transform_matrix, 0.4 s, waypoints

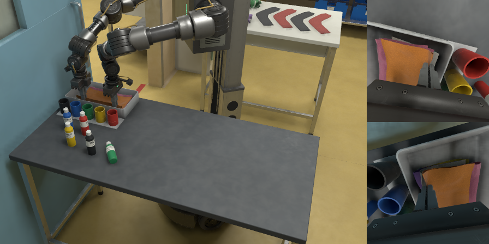R 620 -66 55, 0 0 -100, -59 -81 0, 2. L 480 37 54, 0 0 -100, 59 81 0, 2. Base. Camera 614 1632 1142, -23 -76 -61, -96 28 1
right matrix: 0.807 -0.590 0.003 0.620 -0.590 -0.807 -0.004 -0.066 0.005 0.001 -1.000 0.055; gripper: 0.002
left matrix: -0.807 0.590 0.002 0.480 0.590 0.807 0.001 0.037 -0.001 0.002 -1.000 0.054; gripper: 0.002
base: 0.000 0.000 0.000

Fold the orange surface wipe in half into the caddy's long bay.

right matrix: 0.808 -0.589 0.006 0.622 -0.589 -0.808 -0.005 -0.064 0.008 0.001 -1.000 0.054; gripper: 0.004
left matrix: -0.808 0.590 0.001 0.481 0.590 0.808 0.002 0.039 0.000 0.002 -1.000 0.053; gripper: 0.004
